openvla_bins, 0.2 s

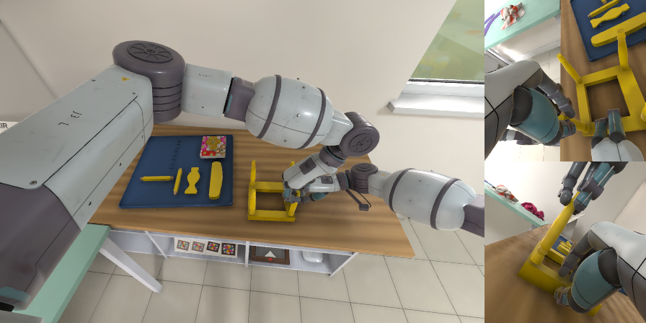R 196 143 767, -57 54 62, -82 -43 -38, 19, tips 21 38 153, 30 77 154, 6 78 155. L 178 102 637, 16 65 74, 95 -31 6, 2, tips 24 -46 153, 34 -70 155, 8 -67 154. Base. Head 6 46. Camera 686, 0 -70 -72

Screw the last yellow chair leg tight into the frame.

128 128 128 128 128 128 34 128 128 128 128 128 128 128 128 128 128 128 128 128 128 128 7 129 133 130 129 125 129 128 126 129 128 128 128 128 128
